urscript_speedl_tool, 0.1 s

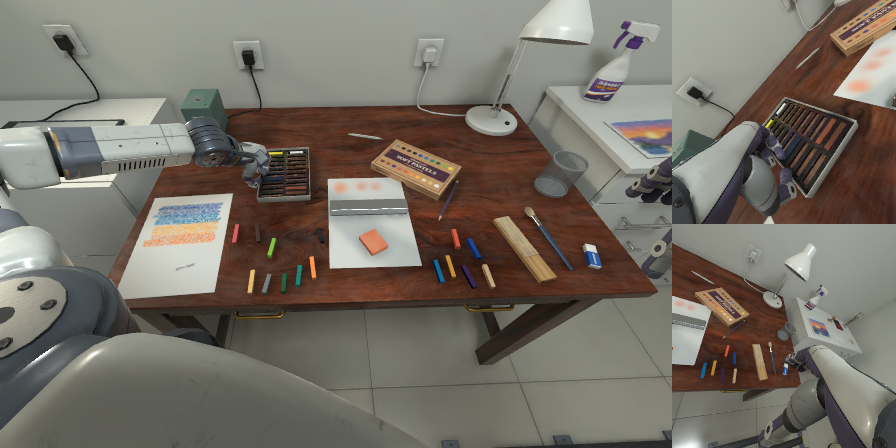R 338 244 196, 0 100 0, 47 0 88, 96, tips 15 -12 123, 21 106 124, 4 106 125, -13 107 122, -28 104 102. L -197 524 573, 1 100 5, -32 5 -95, 6, tips 18 -32 107, 18 -62 108, 6 -43 73, -10 -40 65, -21 -39 59. Base. Camera 1325, 0 78 63, 100 0 0

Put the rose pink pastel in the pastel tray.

speedl(in_tool([0.000, 0.000, 0.000, 0.00, 0.00, 0.00]), a=5) # right
rq_move(0) # right
set_thumb([0.000, 0.000, 0.000]) # right
set_index([0.000, 0.000, 0.000]) # right
set_middle([0.000, 0.000, 0.000]) # right
set_ring([0.000, 0.000, 0.000]) # right
set_little([0.000, 0.000, 0.000]) # right
speedl(in_tool([0.009, 0.110, -0.006, -0.03, 0.05, 1.05]), a=5) # left
rq_move(240) # left
set_thumb([0.000, 0.000, 0.000]) # left
set_index([0.000, 0.000, 0.000]) # left
set_middle([0.000, 0.000, 0.000]) # left
set_ring([0.000, 0.000, 0.000]) # left
set_little([0.000, 0.000, 0.000]) # left
set_base([0.000, 0.000, 0.00])
